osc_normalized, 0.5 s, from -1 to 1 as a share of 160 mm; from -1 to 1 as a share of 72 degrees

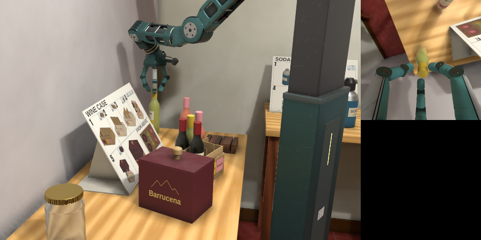R 559 -23 187, 0 0 -100, 29 96 0, 37, tips 0 -27 152, 24 14 152, -23 13 152. Base. Camera -564 1162 537, 61 -74 -28, -76 -64 2

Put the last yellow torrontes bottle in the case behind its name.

[-0.008, 0.021, 0.006, 0.000, 0.000, -0.007, 0.51, 0.000, 0.015, 0.004, -0.013, -0.005, 0.000, 0.013, -0.007, 0.000, 0.000, 0.000, 0.000]
